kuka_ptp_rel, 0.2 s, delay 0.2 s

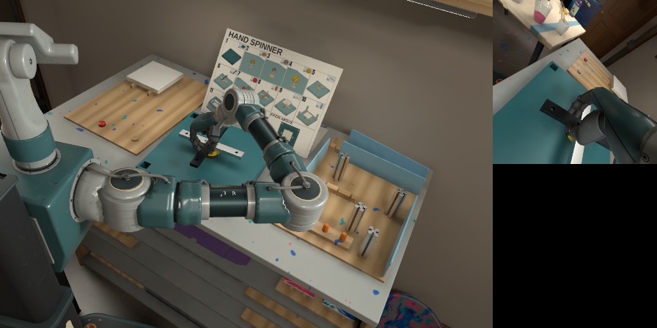R joints 86 78 -81 116 111 -64 -41, 442 -216 937, 7 -4 -100, 26 96 -2, 18, tips 15 29 124, 24 62 125, 8 62 125, -10 43 56, -22 42 51. Torso joints 611. Base. Camera -406 -443 1708, 72 9 -68, 20 -98 9

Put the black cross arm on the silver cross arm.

PTP_REL {A1 -0.22, A2 0.11, A3 -0.07, A4 0.08, A5 -0.09, A6 0.22, A7 -0.14}
GRIP(3.1)
SET_thumb({thumb_x -3.6, thumb_y -21.0, thumb_z 9.5})
SET_index({index_x 1.1, index_y 10.0, index_z 4.5})
SET_middle({middle_x 1.1, middle_y 11.6, middle_z 5.7})
